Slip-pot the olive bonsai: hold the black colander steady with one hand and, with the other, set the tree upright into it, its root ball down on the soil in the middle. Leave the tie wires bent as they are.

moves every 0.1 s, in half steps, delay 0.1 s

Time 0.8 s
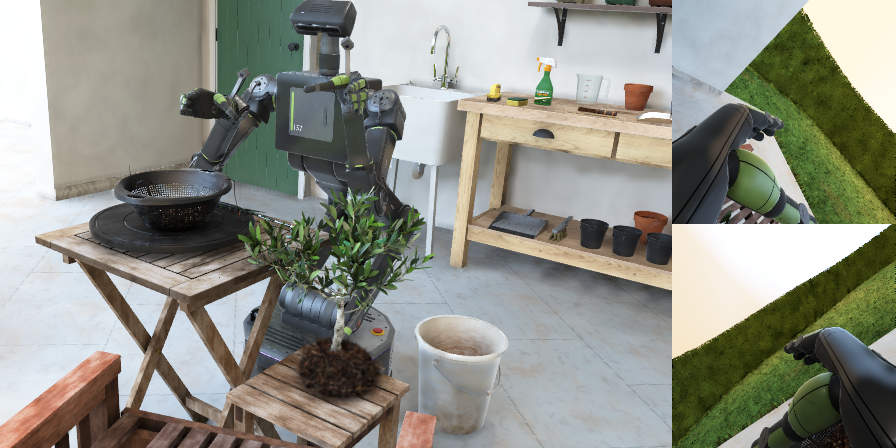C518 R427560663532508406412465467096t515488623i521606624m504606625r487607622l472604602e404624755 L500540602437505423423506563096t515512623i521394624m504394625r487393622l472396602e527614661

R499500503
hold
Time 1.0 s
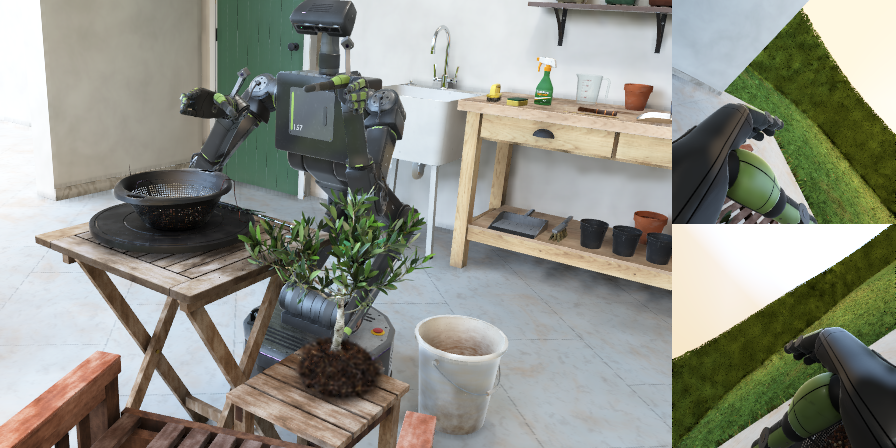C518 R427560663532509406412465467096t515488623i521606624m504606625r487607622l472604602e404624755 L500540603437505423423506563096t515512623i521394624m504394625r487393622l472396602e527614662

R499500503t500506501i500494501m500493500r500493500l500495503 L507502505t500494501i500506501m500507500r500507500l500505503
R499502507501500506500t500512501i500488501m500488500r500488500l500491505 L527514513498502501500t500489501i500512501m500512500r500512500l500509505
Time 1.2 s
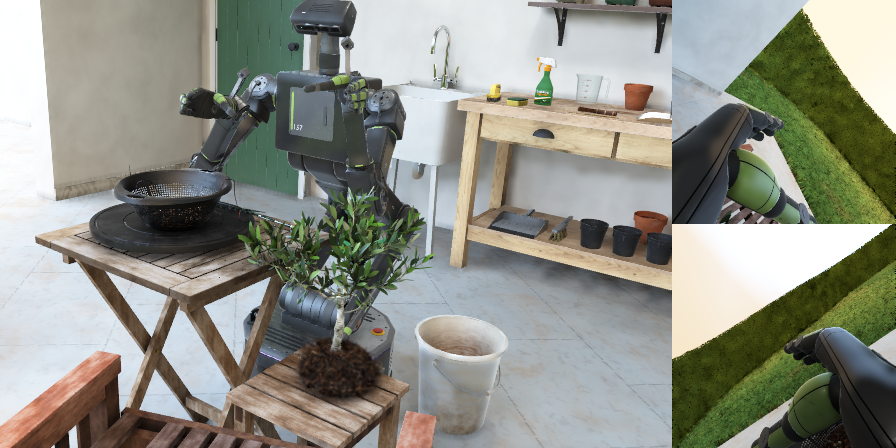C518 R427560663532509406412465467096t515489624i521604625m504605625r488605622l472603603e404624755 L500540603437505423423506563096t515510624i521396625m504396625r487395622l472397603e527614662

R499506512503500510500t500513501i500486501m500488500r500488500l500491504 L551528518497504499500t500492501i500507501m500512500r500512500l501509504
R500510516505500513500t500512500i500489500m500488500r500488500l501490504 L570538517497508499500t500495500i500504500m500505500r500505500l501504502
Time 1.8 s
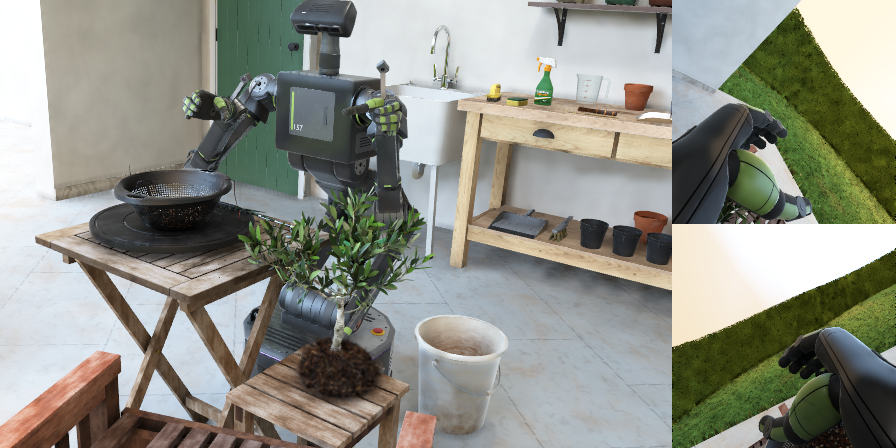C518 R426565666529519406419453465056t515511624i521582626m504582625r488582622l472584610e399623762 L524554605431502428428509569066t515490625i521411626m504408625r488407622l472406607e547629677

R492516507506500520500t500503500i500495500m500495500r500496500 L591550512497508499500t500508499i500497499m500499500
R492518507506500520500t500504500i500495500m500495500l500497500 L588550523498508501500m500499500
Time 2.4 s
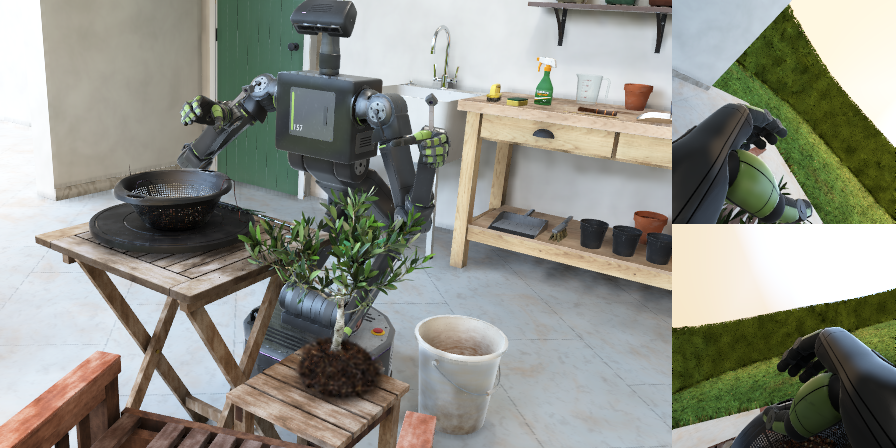C518 R423571668522531408430439463036t516524624i521573625m504578625r488578622l472581610e392619769 L551571616425500434434511575075t515498624i521408625m504408625r488407622l472406607e564639707

R491518505509500520500 L557556560496512500500
R491520505509500520500 L561564546496512502500
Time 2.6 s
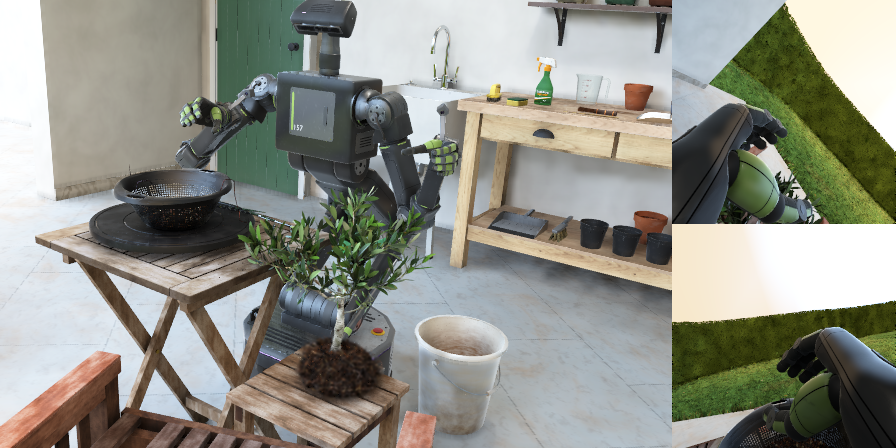C518 R423573668520535409435435461044t515518624i521577625m504578625r488578622l472581610e390618771 L557577623423499437437512577075t515498624i521408625m504408625r488407622l472406607e567640720

R493518504506500520500 L564568531496512502500
R493520504506502520500 L564576522496512500500e497494558
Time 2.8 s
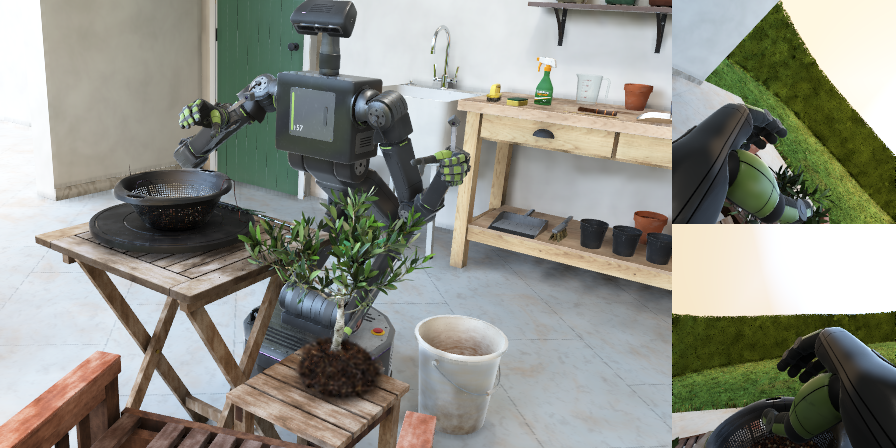C518 R422575669518538409439432459045t515517624i521577625m504578625r488578622l472581610e389617772 L563582626421498439439512578075t515498624i521408625m504408625r488407622l472406607e568639726

R493520504508502519500 L558582519496512500500e482502535
R493520504508500519500 L547590516496510500500e473508517
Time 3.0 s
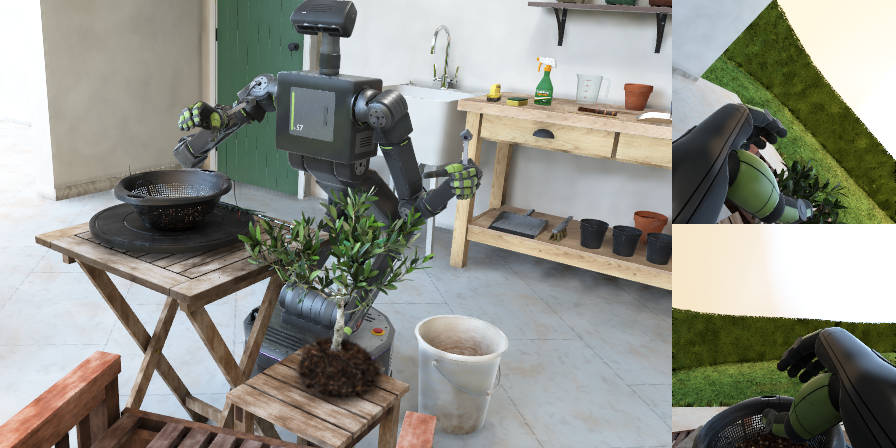C518 R421578669514542410445428458046t515517624i521577625m504578625r488578622l472581610e387616775 L572593629418496443443514581075t515498624i521408625m504408625r488407622l472406607e567639734

R493520504506500520500 L539594513496510500500e472510504
R493520504506500520500 L524598507496510500500e471510493
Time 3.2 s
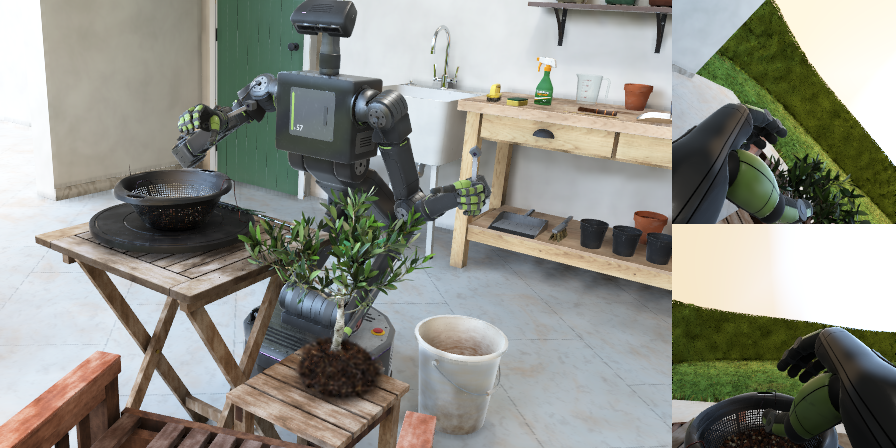C518 R421580670510545411451425456046t515517624i521577625m504578625r488578622l472581610e386614777 L576604631416495446446515583075t515498624i521408625m504408625r488407622l472406607e564640735

R495520507506502520500 L510600501497512499500e474510485
R498522513506502520500 L494602494497512499500e475510479
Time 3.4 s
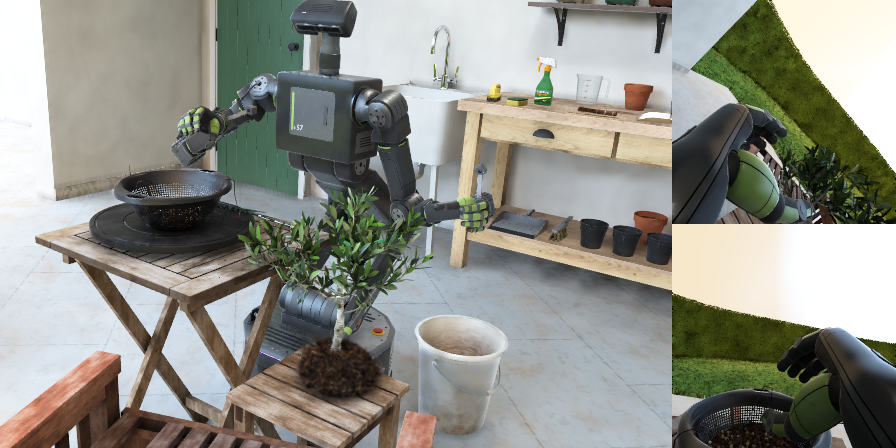C518 R420582671507548412456422455046t515517624i521577625m504578625r488578622l472581610e385614778 L578615631414494449449516584075t515498624i521408625m504408625r488407622l472406607e561641733

R499528519508500519500 L483600486496512500500
R499536523509500520500 L468596479496512500500
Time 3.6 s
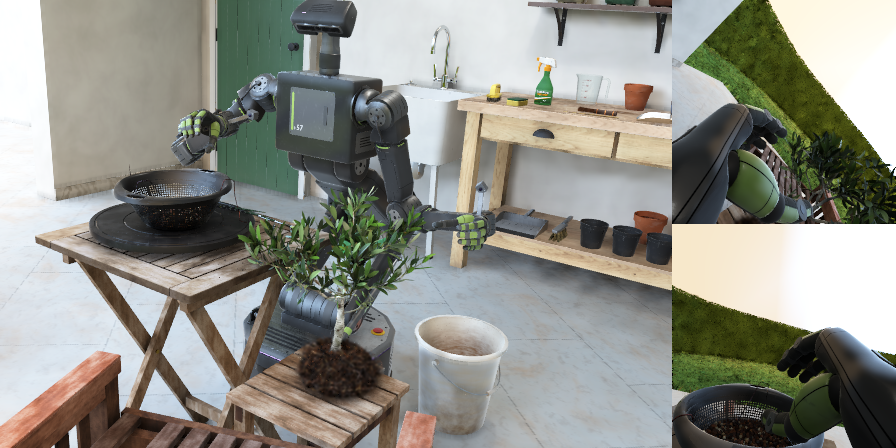C518 R420584672503549413460421454046t515517624i521577625m504578625r488578622l472581610e385613780 L577623630413493452452517586075t515498624i521408625m504408625r488407622l472406607e559641732

R499540528507500521500 L457590471495510498500
R502538529506500520500 L449584464497506499500
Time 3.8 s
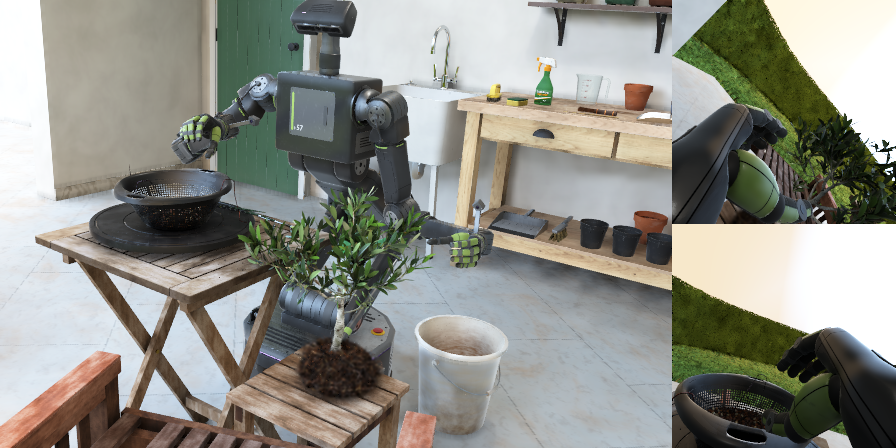C518 R420590676498552415468419451046t515517624i521577625m504578625r488578622l472581610e384613786 L572636627410492457456519588075t515498624i521408625m504408625r488407622l472406607e556643726

R504536528508500519500 L442578461499504498500
R504534525507500517500e500494530 L434572458
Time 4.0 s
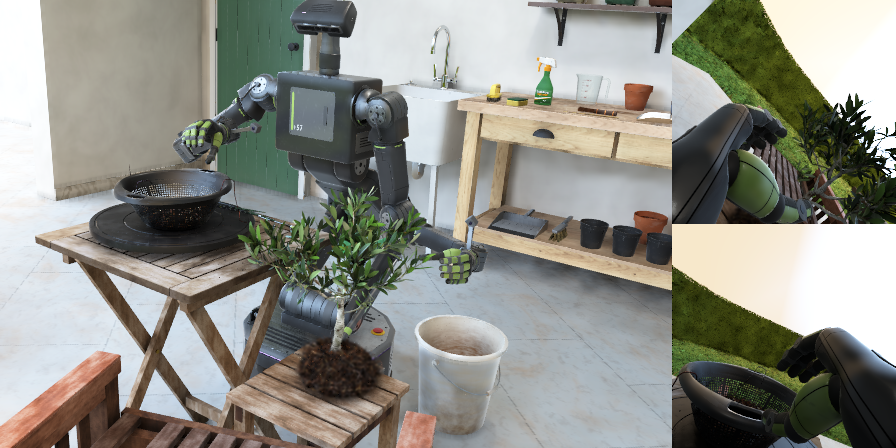C518 R420593678496554416472418449046t515517624i521577625m504578625r488578622l472581610e384613788 L567642624410491458457519588075t515498624i521408625m504408625r488407622l472406607e554643724

R505528522506500515500e500494525 L431564456499502498500
R506524520506500515500e501496518 L430558454500502500500
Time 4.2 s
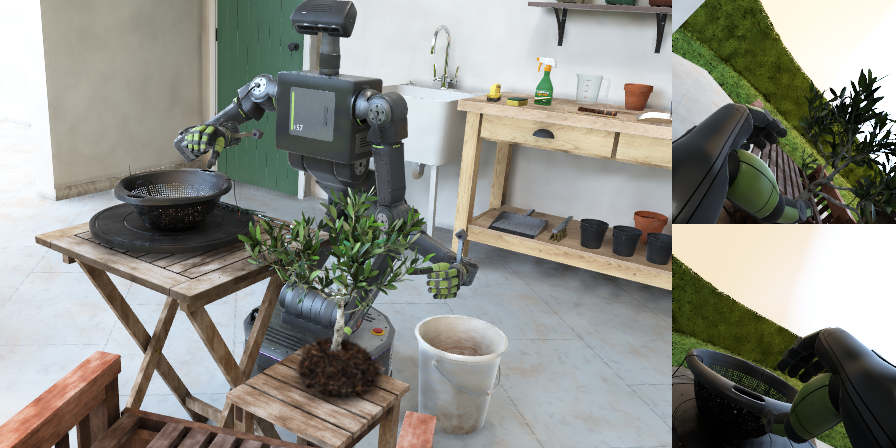C518 R421597681491556417479418447046t515517624i521577625m504578625r488578622l472581610e384612793 L558652618409492459458520588075t515498624i521408625m504408625r488407622l472406607e549644717

R507520517505500513500e501498515 L431554453500502500500
R506516515504500512500e502500512 L436546457
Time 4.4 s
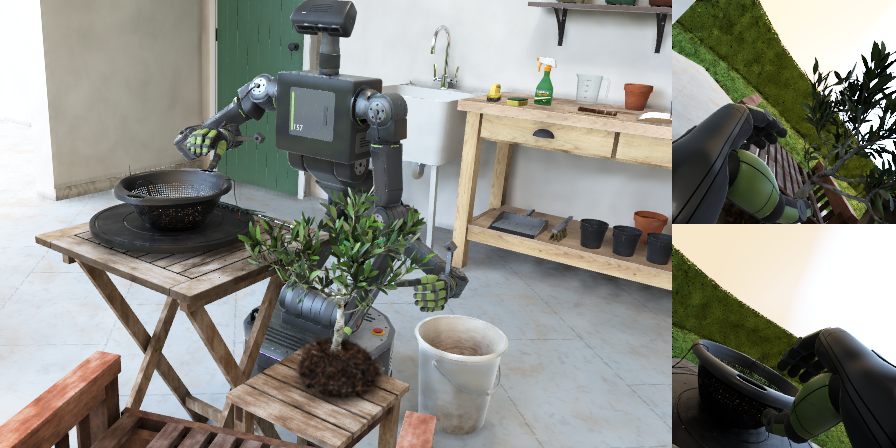C518 R421599683488557418483418446046t515517624i521577625m504578625r488578622l472581610e384612794 L550658613409491459459520589075t515498624i521408625m504408625r488407622l472406607e546644712

R505512513503500510500e503498510 L443536462
R505512509503500510500e501500506 L453530468
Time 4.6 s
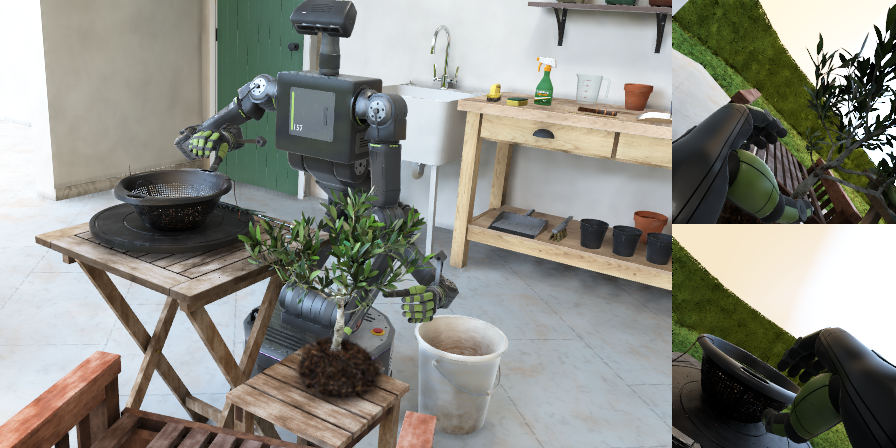C518 R422601685486557419486418445046t515517624i521577625m504578625r488578622l472581610e385612796 L544662609409491460459520589075t515498624i521408625m504408625r488407622l472406607e543643708

R503510505502500508500e502500504 L464520476499502498500
L480510488
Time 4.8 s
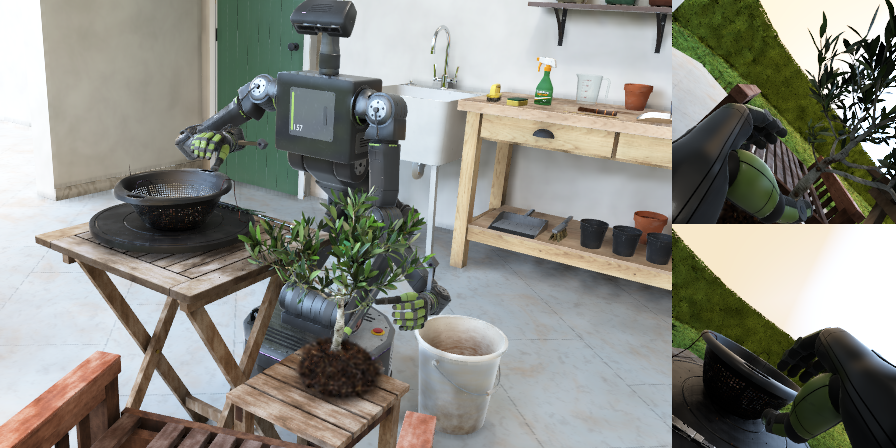C518 R422602685484557419488418444046t515517624i521577625m504578625r488578622l472581610e385612796 L541664607409491460459520589075t515498624i521408625m504408625r488407622l472406607e542643706

L495502496
R498500501
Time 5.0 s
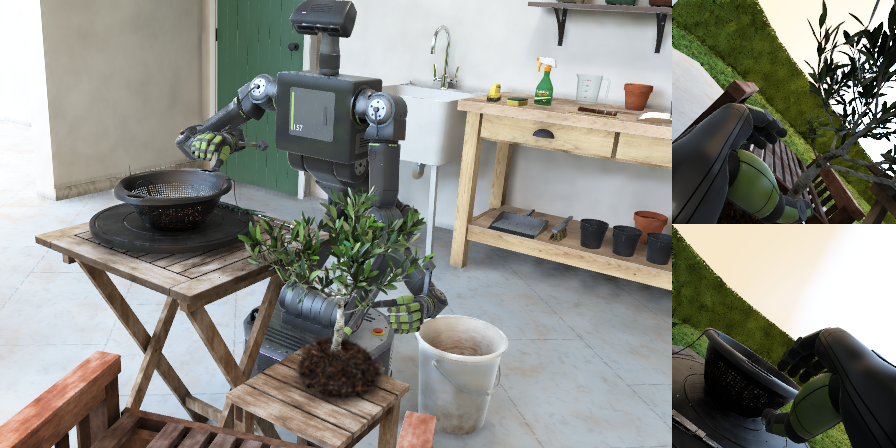C518 R422602685484557419489418444046t515517624i521577625m504578625r488578622l472581610e385612796 L539665606408492461460521589075t515498624i521408625m504408625r488407622l472406607e542642704

hold
hold
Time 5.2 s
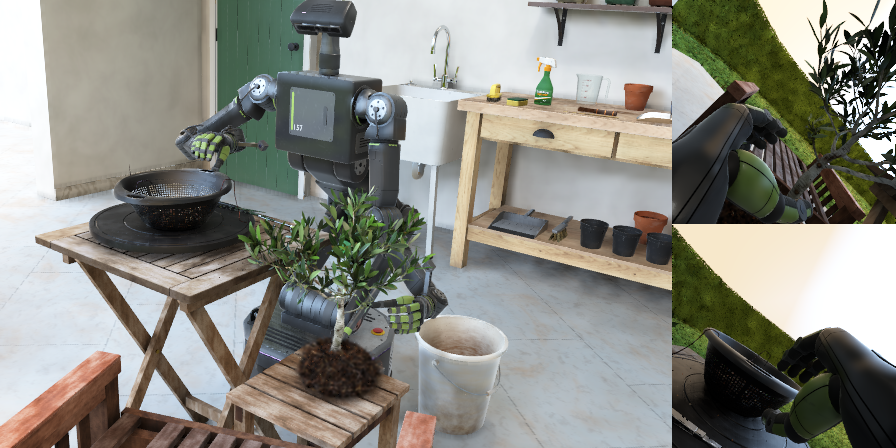C518 R422602686484557419489418444046t515517624i521577625m504578625r488578622l472581610e385612797 L539665606408492461460521589075t515498624i521408625m504408625r488407622l472406607e542642704

R501498497t500501500i500499500m500499500r500499500l500501500 L496498497
R505500493500502500500t500503500r500498500l500497500 L476498481
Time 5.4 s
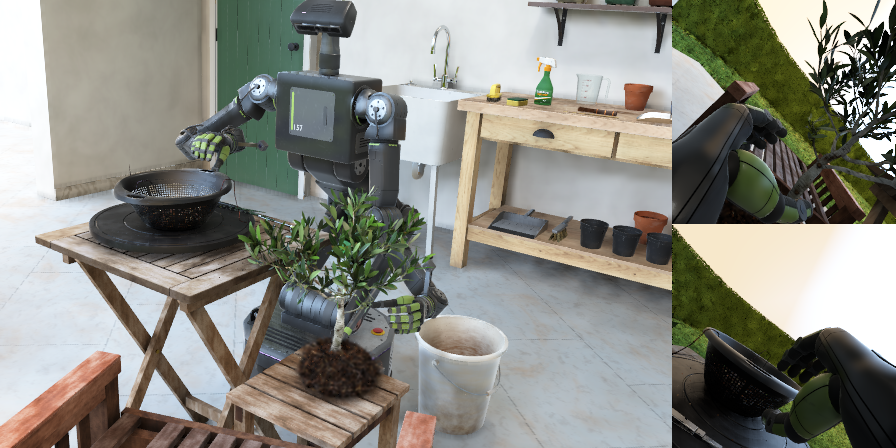C518 R422602685484557419489418444045t515517624i521577625m504578625r488578622l472581610e385612796 L539665606408492460460520589075t515498624i521408625m504408625r488407622l472406607e542642704

R510500485t501511499i500495500m500497500 L454498461
R513502477t500504500i500498500m500499500 L436496448
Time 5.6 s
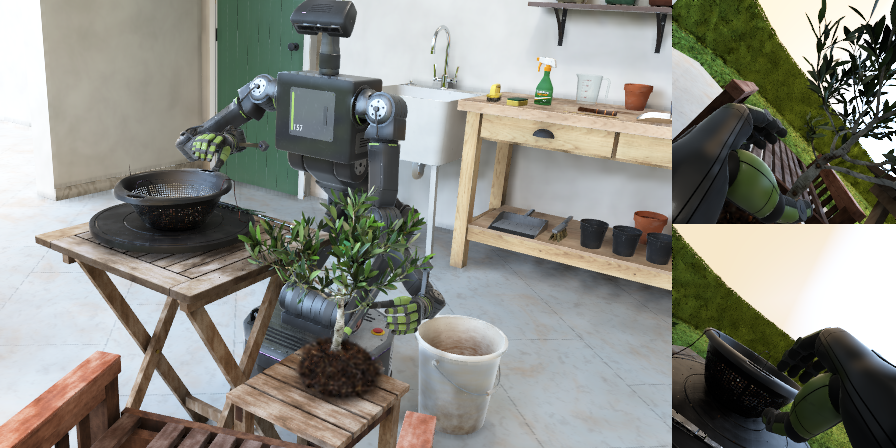C518 R423602684483557420488418444040t515520624i521575625m504576625r488577622l472578610e386614794 L534665602408492461460520589075t515498624i521408625m504408625r488407622l472406607e540641701

R514504472t500498500i500500501m500499500 L425496441
R513504473i500502500 L420496443
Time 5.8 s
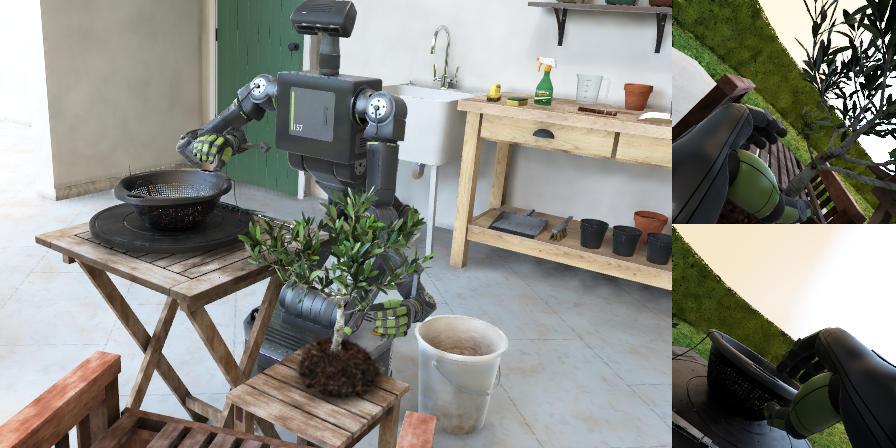C518 R424603682483557420488418444036t516523624i521574625m504576625r488576622l472578610e387615792 L528665597408492461460520589075t515498624i521408625m504408625r488407622l472406607e538641698

R509502475 L418496449500498500500
R504502478 L420496457
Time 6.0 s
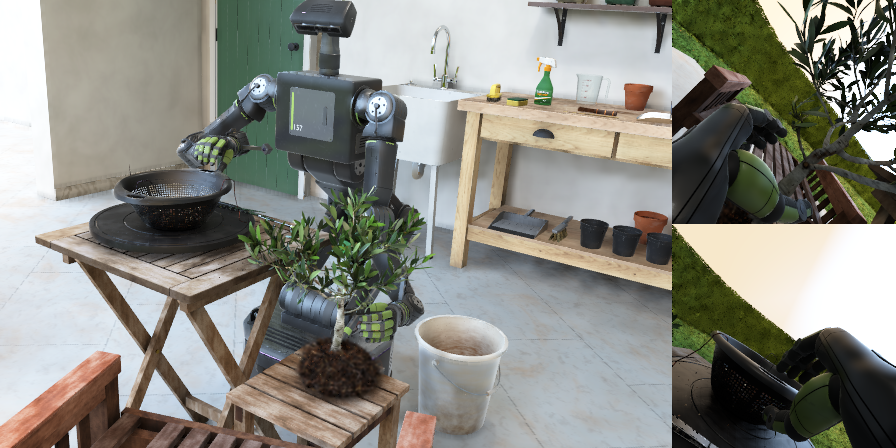C518 R426603678483557420488418444041t515519624i521575625m504576625r488576622l472578610e388618787 L517665590409492460460520589075t515498624i521408625m504408625r488407622l472406607e533637691

R502500478 L425498466
R501500481 L437498472
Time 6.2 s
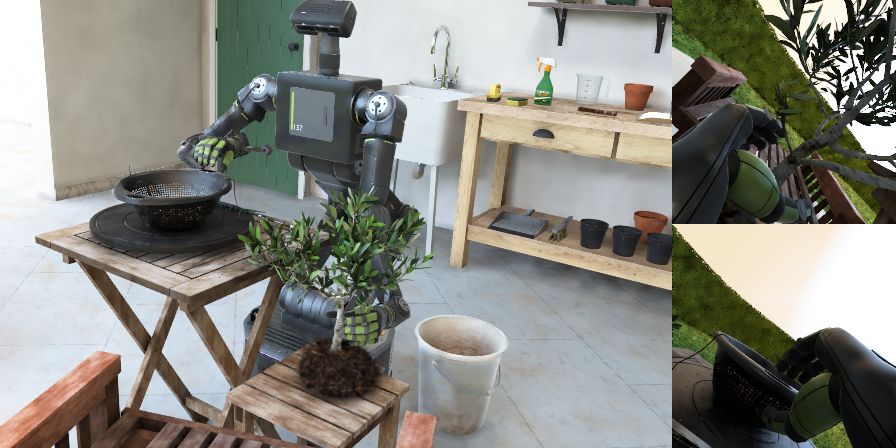C518 R426604676483557420488418444042t515519624i521575625m504576625r488576622l472578610e389618786 L511664586409492460459520589075t515498624i521408625m504408625r488407622l472406607e531636688

R500500484 L446498477
R500500487 L460498481
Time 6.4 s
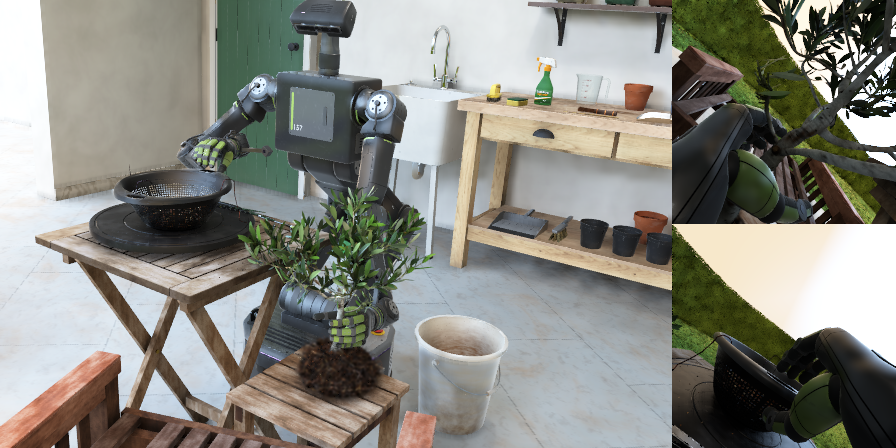C518 R426604674483557420488418444042t515519624i521575625m504576625r488576622l472578610e389619783 L503664583409492460459520589075t515498624i521408625m504408625r488407622l472406607e528633683

R499498489 L472498486
R500498496 L486498494
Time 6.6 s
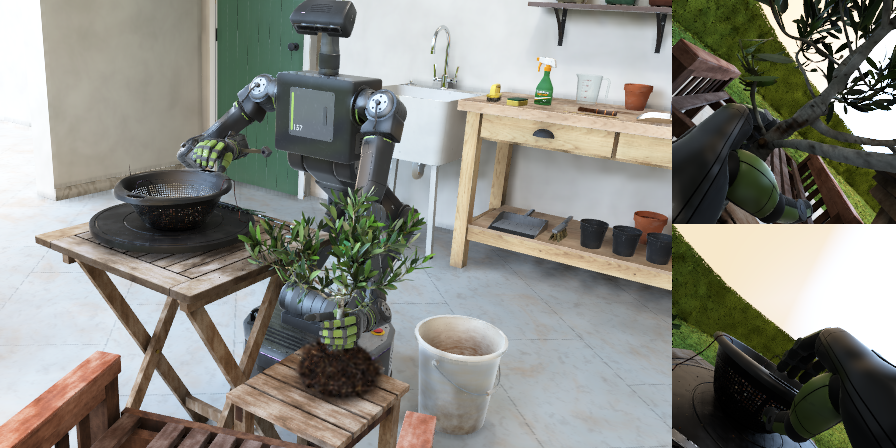C518 R426604672483557420488418444042t515519624i521575625m504576625r488576622l472578610e390619782 L499665581409492460459520589075t515498624i521408625m504408625r488407622l472406607e528631681

R500498500
hold
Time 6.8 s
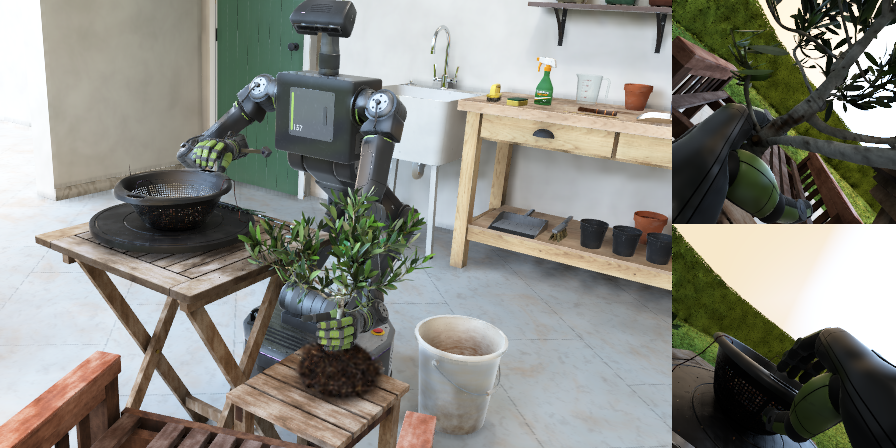C518 R426604672483557420488418444042t515519624i521575625m504576625r488576622l472578610e390619782 L499664581409492460459520589075t515498624i521408625m504408625r488407622l472406607e527631680

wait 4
L501496502
hold
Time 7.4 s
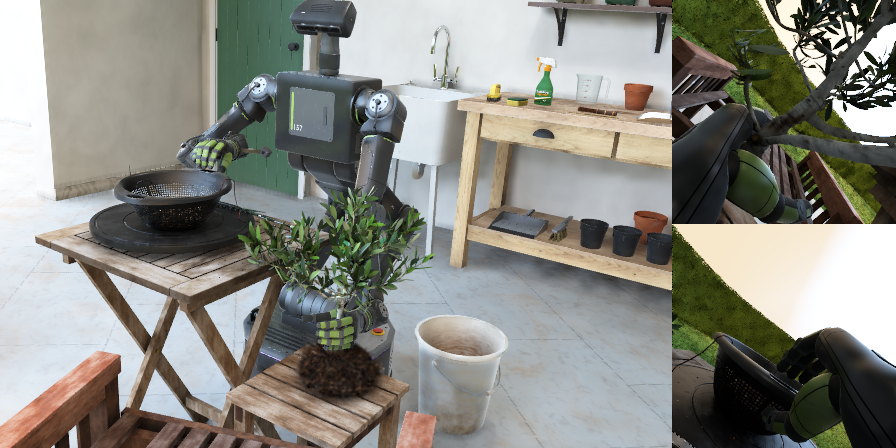C518 R426604672483557420488418444042t515519624i521575625m504576625r488576622l472578610e390619782 L499664581409492460459520589075t515498624i521408625m504408625r488407622l472406607e527631680

R499496503
hold
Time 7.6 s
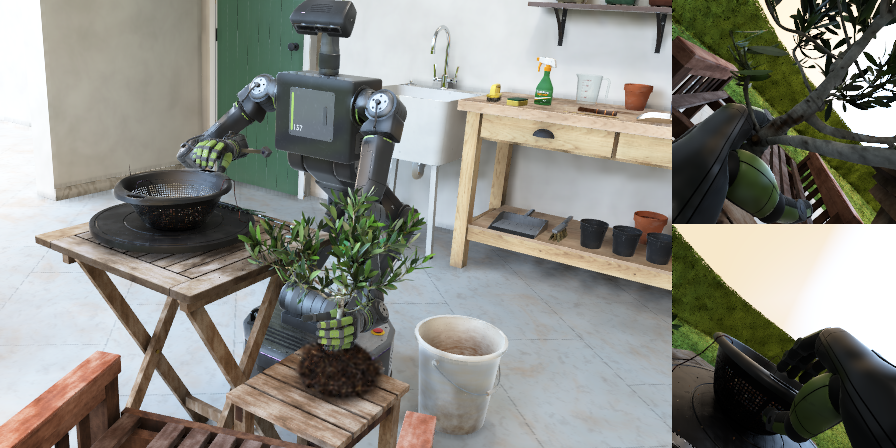C518 R426604672483557420488418444042t515519624i521575625m504576625r488576622l472578610e390619782 L499664581409492460459520589075t515498624i521408625m504408625r488407622l472406607e527631681

R501498502
Lt505498501i500497500
Lt531480500i501485497m500491500r500496500l500499500
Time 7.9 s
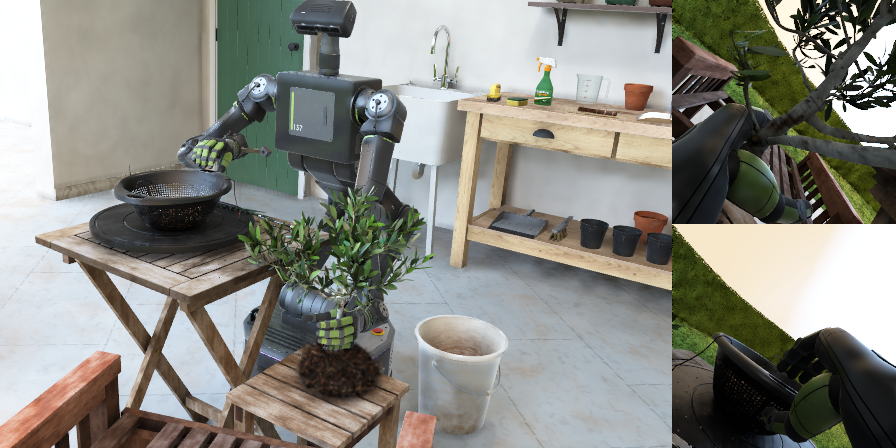C518 R426604672483557420488418444042t515519624i521575625m504576625r488576622l472578610e390619782 L499664581409492460459520589075t515498624i521408625m504408625r488407622l472406607e527631681

Lt553454487i503472490m500472498r499483498l498495498
Lt549431468i504464481m500450485r497464489l494487493
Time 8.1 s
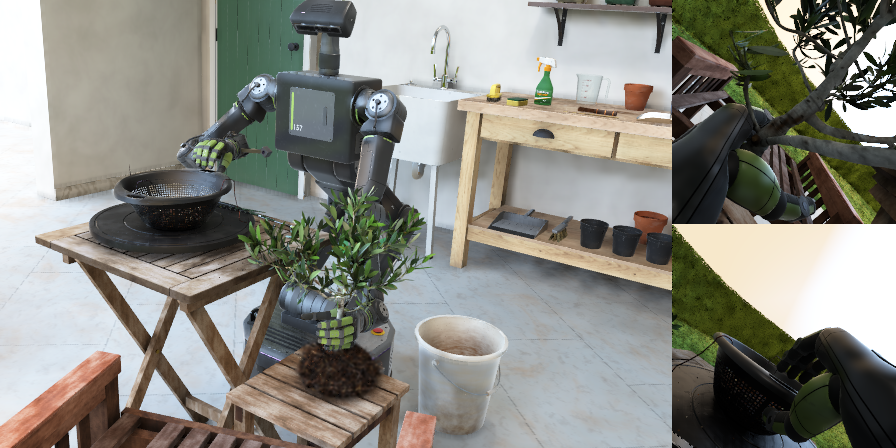C518 R426604672483557420488418444042t515519624i521575625m504576625r488576622l472578610e390619782 L499664581409492460459520589073t536488626i522398624m504402626r487404622l472406607e527631681

Lt517424455i504467478m500457482r496459480l490477484
Lt488439460i503479483m500475485r496469480l490477481
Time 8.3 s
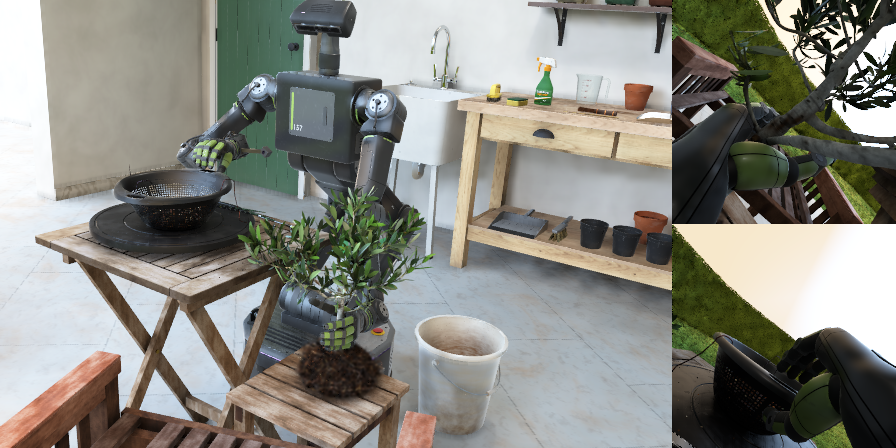C518 R426604672483557420488418444042t515519624i521575625m504576625r488576622l472578610e390619782 L498665582409492460460520589058t575443605i524373611m504366618r486379616l468398604e527631681

Lt477465477i502489490m500490491l494485486
Lt482478490i500503502m500497497l497494493
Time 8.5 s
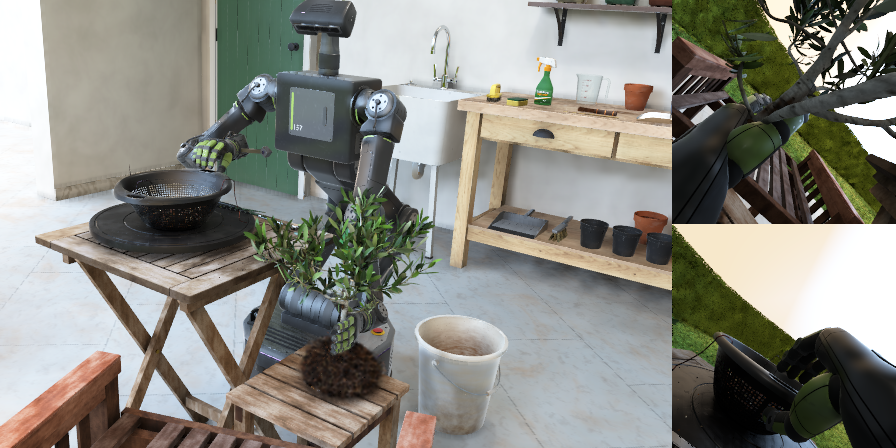C518 R426604672483557420488418444042t515519624i521575625m504576625r488576622l472578610e390619782 L500664581409493459459522588051t585422583i526360600m504353608r483359601l462383592e528631681

Lt478484501i498539520m500524515r500509508
Lt470491511i495585506m501580515r503550522l502522512
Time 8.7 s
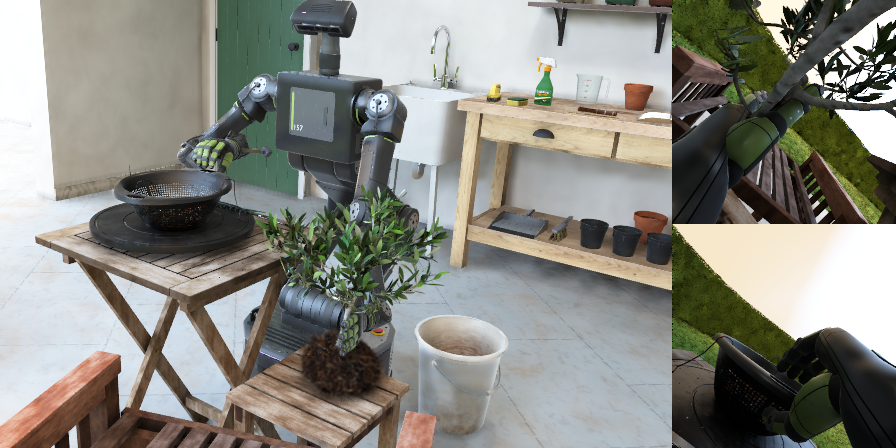C518 R426604672483557420489418444042t515519624i521575625m504576625r488576622l472578610e390619782 L500664581409495460460524588051t588423580i526362603m504352607r482357599l461382591e528631681

Lt461501517i495589464m501604475r506594500l511563507
Lt454508514i497554449m501575440r507590452l517578474
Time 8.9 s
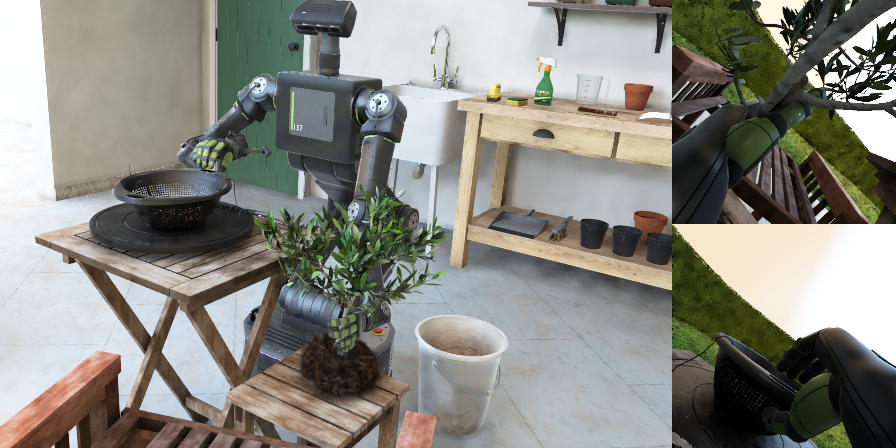C518 R426604672483557420488418444042t515519624i521575625m504576625r488576622l472578610e390619782 L499664581408494460460523589000t573421592i523426615m505409626r484391619l463396601e527631681

Lt471510505i499515464r505551442l511552453
R501498502 L503494496t485509503l507515459
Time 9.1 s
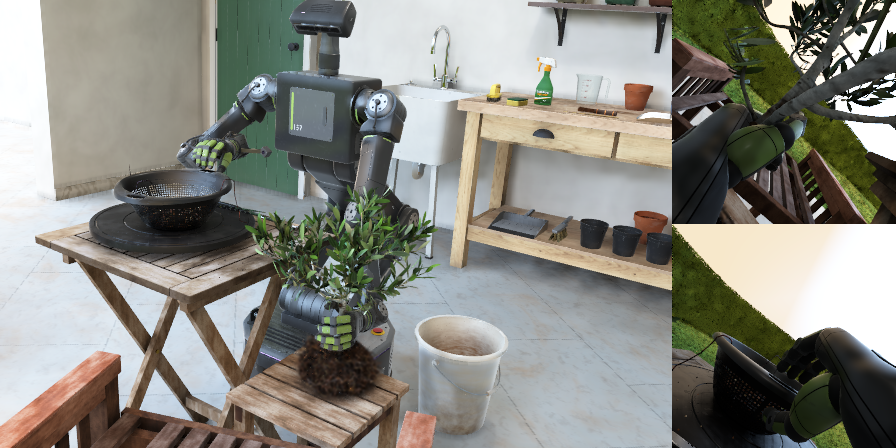C518 R426604672483557420488418444042t515519624i521575625m504576625r488576622l472578610e390619782 L498665582409493460459521589000t543428601i521458573m505460576r490462582l473459584e527631681

Lt492506502i500500496m500498495r500500491l503501485
Lt495504501i500499495m500500497r500500497l501500496
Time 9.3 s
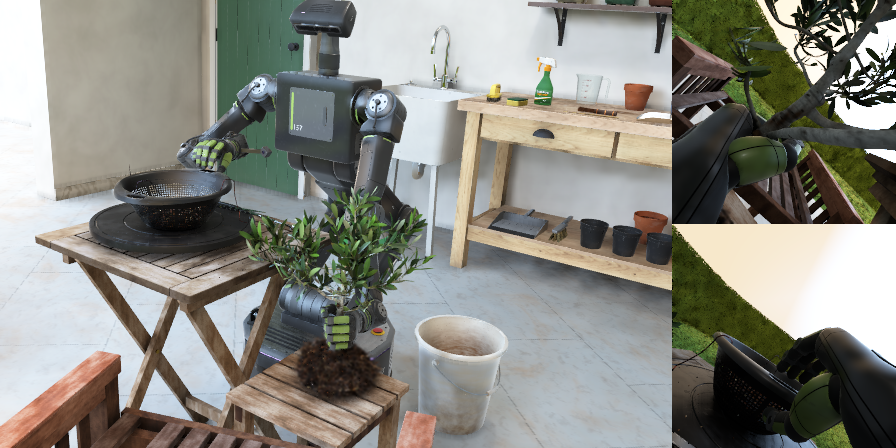C518 R426604672483557420488418444042t515519624i521575625m504576625r488576622l472578610e390619782 L498664581409492460459521589000t535432602i521459568m505460566r490464564l477463559e527631680

Lt499502499r500498495l501500497
Lt503501499i500500498l501499496
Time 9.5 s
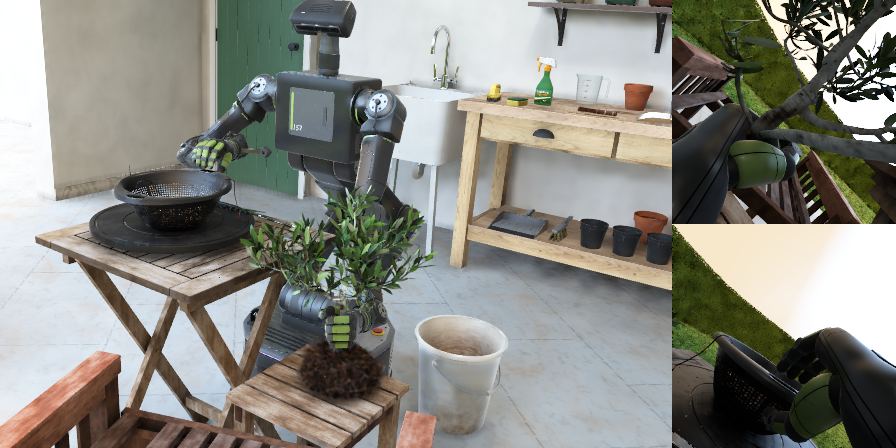C518 R426604672483557420488418444042t515519624i521575625m504576625r488576622l472578610e390619782 L498664581409491460459520589000t532435602i521458565m505459564r490464562l477463559e527631680

Rt500502500i500498500m500498500r500497500 Lt501499500i500500499r500500498l501499496
Rt500504500i500496500m500495500r500495500l500497500 L502482504t501499500r500500498l501499495
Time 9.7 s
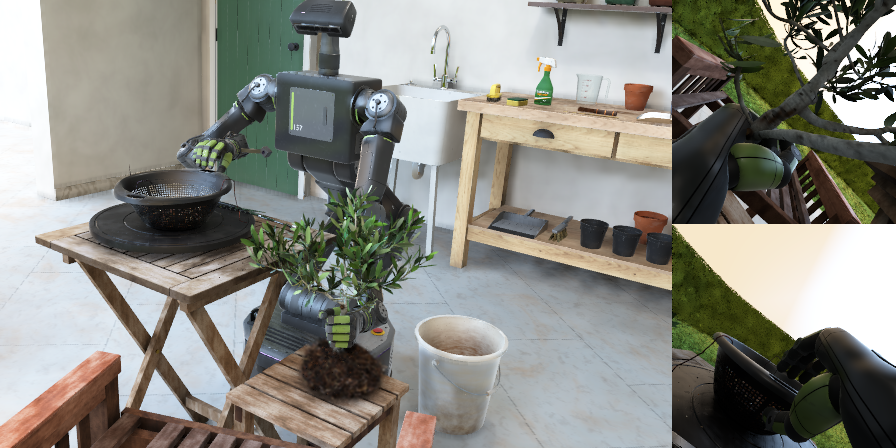C518 R426604672483557420488418444042t515519624i521575625m504576625r488576622l472578610e390619782 L498664581409491460459520589000t533436602i521458564m505460564r490463560l478463558e527631680

Rt500504500i500496500r500495500 L502458504r500499498l501499495
Rt500504500i500496500m500495500r500495500 L499424503499502498500l501499494
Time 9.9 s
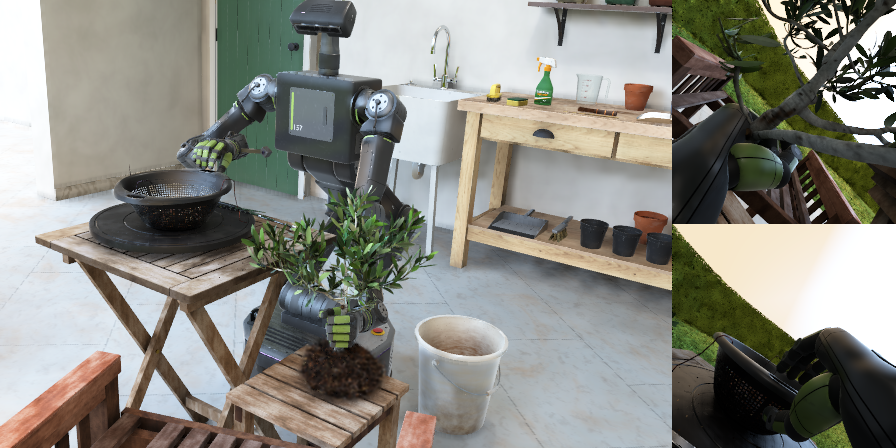C518 R426604672483557420488418444038t515520624i521573625m504573625r488574622l472577610e390619782 L499664581409491460459520589000t534435602i521458564m505460563r490463560l478463557e526632682

R500496504t500503500i500496500m500495500r500495500l500497500e495494496 L498400501499504498500
Rt500503500i500496500m500495500r500495500l500496500 L496388505501508497500l501498494
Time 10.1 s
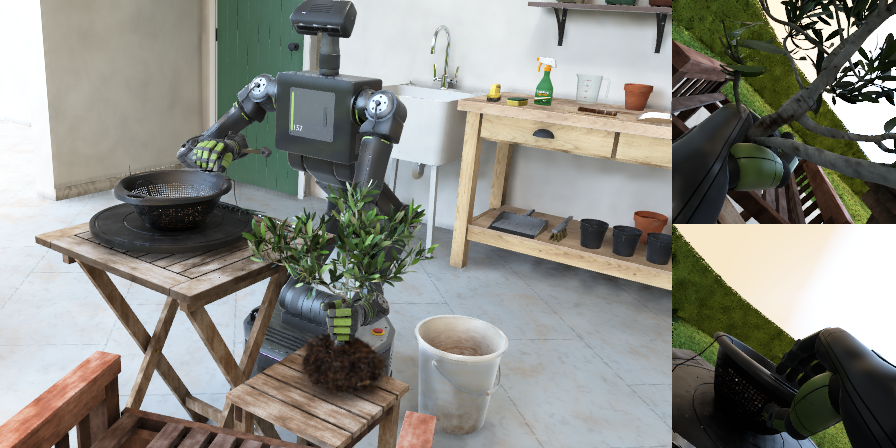C518 R426604672483557420488418444033t515523624i521571625m504570625r488571622l472575610e390619782 L499658582408490461460520589000t534435602i521458564m505460563r490462559l478463556e523634687

Rt500503500i500496500m500495500r500495500 L498386508502512495500t500499499
Rt499503500i500496500m500495500r500495500l500496500 L499382510502514495500
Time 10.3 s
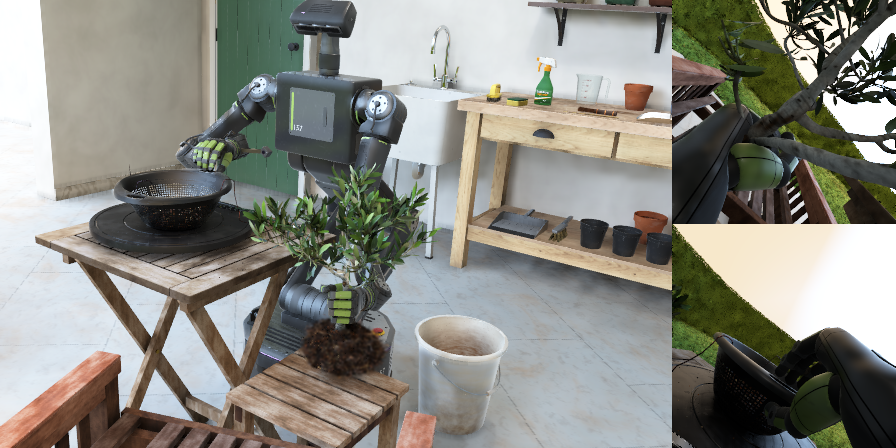C518 R426604672483557420488418444027t516525624i521568625m504566625r488566622l472572610e389618782 L498644582407490465463520591000t534435602i521458564m505460563r490462559l478463556e521636693

Rt499503500i500496500m500495500r500495500l500495500 L499384510502514495500t500498499l501498494
Rt500499500i500496500m500501500r500495500l500495500 L500384509502514495500e547508499
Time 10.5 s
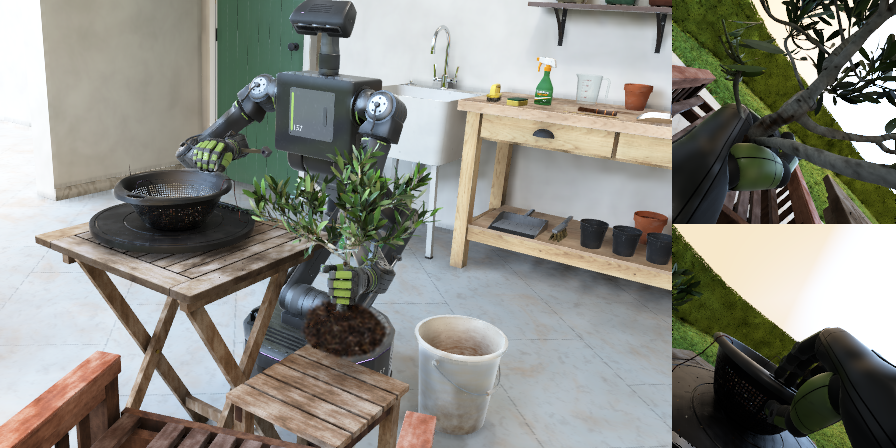C518 R426604672483557420488418444024t515526624i521566625m504564625r488564622l472571610e389618782 L498635583406490469467520592000t534435602i521458564m505460563r490462558l478463556e522637693

Ri500496500m500501500r500494500l500494499 L500384509500514496500l501497493e577506491
Ri500496500r500494500l500494499 L499386512500514496500e597502482
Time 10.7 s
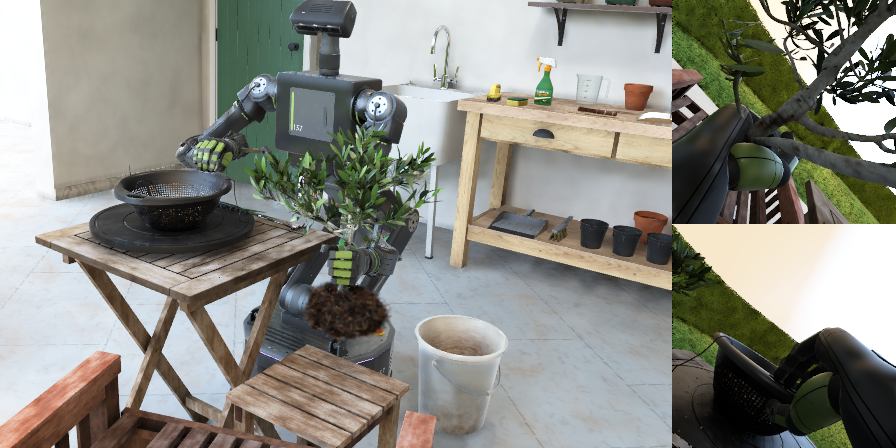C518 R426604672483557420489418444022t515527624i521563625m504564625r488561622l472566610e389618782 L498621584404490475473520594000t535435602i521458564m505460563r490462558l478463556e530638693

Ri500495500r500500499l500494500 L498386513503516496500e588492473
Ri500495500l500495500 L496388514503516496500e564482463
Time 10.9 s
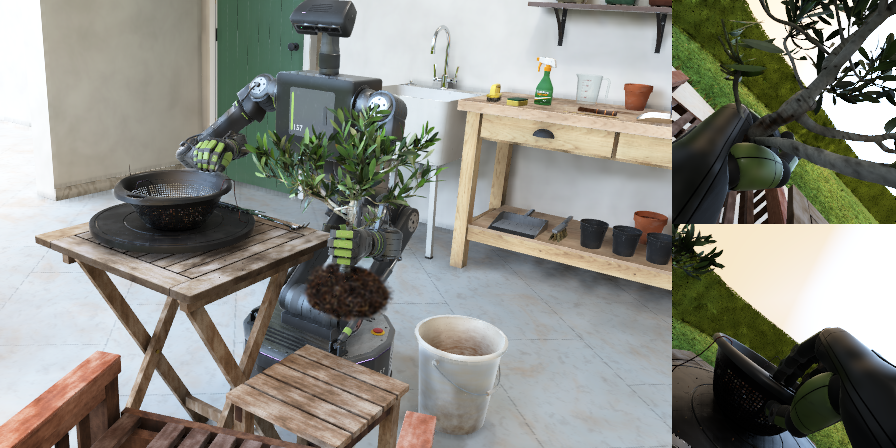C518 R426604672483557420489418444022t515525624i521560625m504565626r487560623l472562609e389618782 L498609585403490480478521595000t535435602i521458564m505460563r490462558l478463556e539638691

Ri500495500l500495500 L496386514502514495500e544476456
Ri500495500l500495500 L489388517501516493500
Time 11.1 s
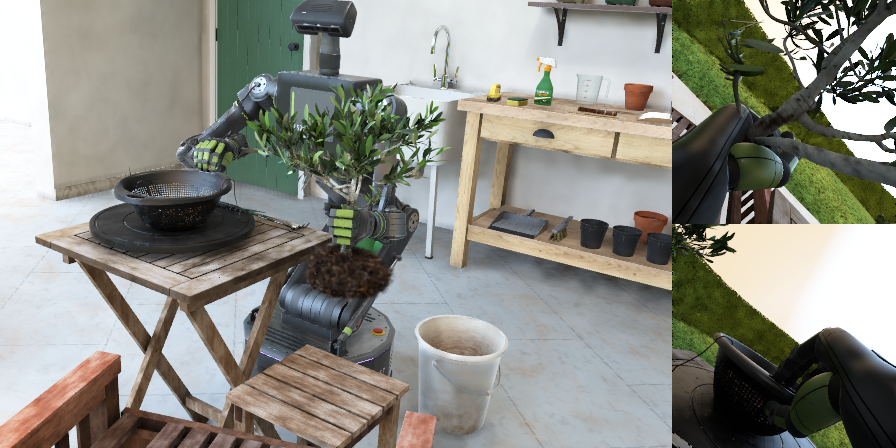C518 R426604672483557420489418444020t515525624i521557625m504565626r487561622l472559609e389618782 L497598587402490486484520597000t535435602i521458564m505460563r490462558l478463556e543635687

Ri500495500l501495500 L480390522502516495500
Rt500503500i500499500m500499500r500499500l501500500 L468394529502518495500r500501500l501496493
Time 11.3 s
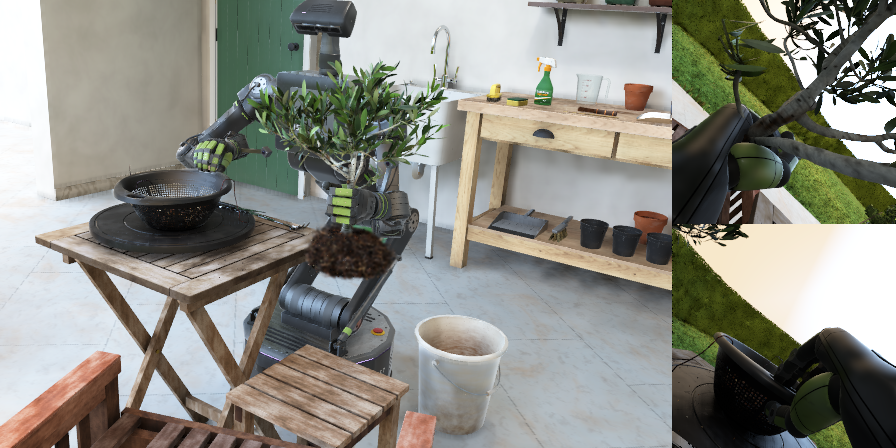C518 R426604672483557420489418444019t515525624i521555626m504565626r487561621l472556609e389618782 L496586588401490492490520597000t535435602i521458564m505460563r490462558l478463556e545633682

Rt500507499i500498498m500498499 L457400534500520496500t499498498
Rt501510498i500496498m500497499 L447408540500520496500l500496492
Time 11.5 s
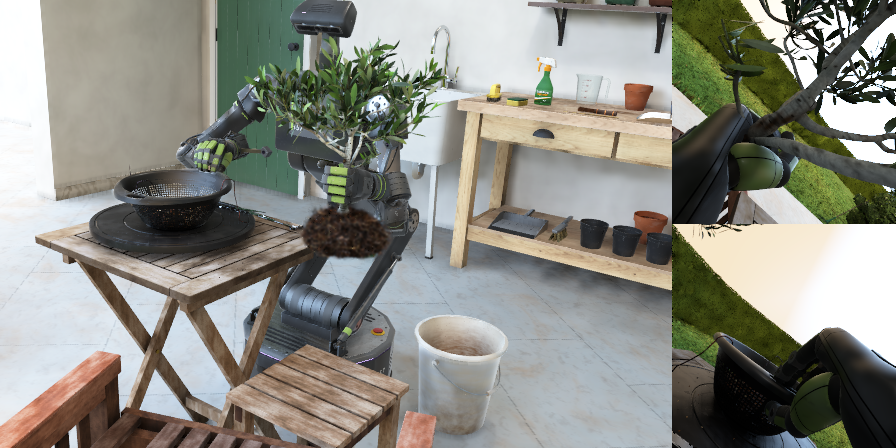C518 R426604672483557420489418444017t515527624i521554626m504564626r487561622l473555609e389618782 L492576592401490499497520598000t535435602i521458564m505460563r490462558l478463556e545630677

Rt501509498i500496498m500497499r500499500 L436416546502520495500
Rt500508498i499494498m500495499r500498500l500498500 L428426552501524493500
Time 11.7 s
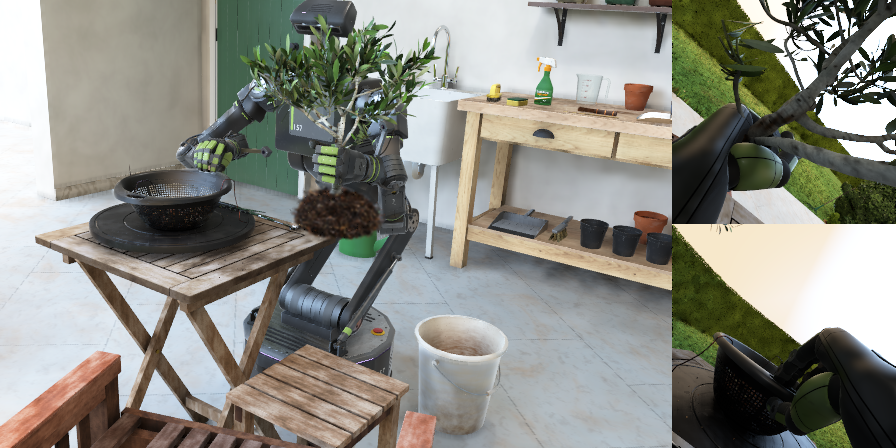C518 R426604672483557420489418444012t516531623i521553625m504564625r487561622l473556609e389618782 L488569595401489504502521598000t534434601i521458564m505460563r490463558l478463556e544628675

Rt500508498i499494498r500498499 L423436555499526494500t500499499l500496492
L418446558499528494500
